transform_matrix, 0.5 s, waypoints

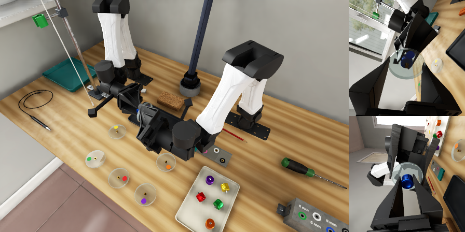R 347 -7 176, 0 100 0, 24 0 -97, 26. L 338 17 175, 0 -100 -1, -24 1 -97, 69. Camera 618 312 634, -53 -35 -77, -54 84 -1
right matrix: 0.971 0.239 -0.002 0.347 0.001 0.002 1.000 -0.007 0.239 -0.971 0.001 0.176; gripper: 0.026
left matrix: -0.970 -0.243 -0.004 0.338 0.002 0.010 -1.000 0.017 0.243 -0.970 -0.009 0.175; gripper: 0.069

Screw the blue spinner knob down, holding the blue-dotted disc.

right matrix: 0.829 -0.559 0.000 0.346 0.000 0.001 1.000 -0.005 -0.559 -0.829 0.000 0.172; gripper: 0.020
left matrix: -0.826 0.563 -0.002 0.339 0.004 0.002 -1.000 0.018 -0.563 -0.826 -0.004 0.175; gripper: 0.059
